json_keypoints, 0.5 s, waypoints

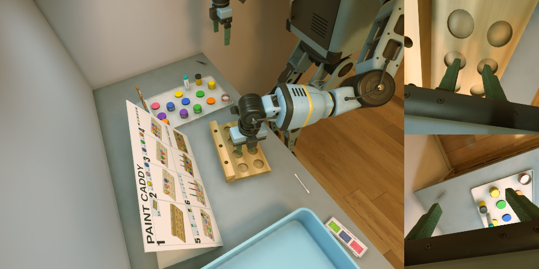R 420 -103 213, 0 0 -100, 0 100 0, 110. L 521 362 36, 0 1 -100, -99 12 0, 38. Base. Camera 753 704 683, -14 -58 -80, -94 33 -8
{"right": {"points": [419.7, -103.4, 332.7, 419.7, -168.4, 212.7, 419.7, -38.4, 212.7]}, "left": {"points": [521.5, 361.2, 156.3, 492.4, 365.5, 36.4, 550.0, 358.5, 36.2]}, "base": [0.0, 0.0, 0.000]}

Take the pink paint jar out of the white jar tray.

{"left": {"points": [521.0, 361.0, 142.5, 492.3, 365.6, 22.5, 549.9, 358.4, 22.5]}}
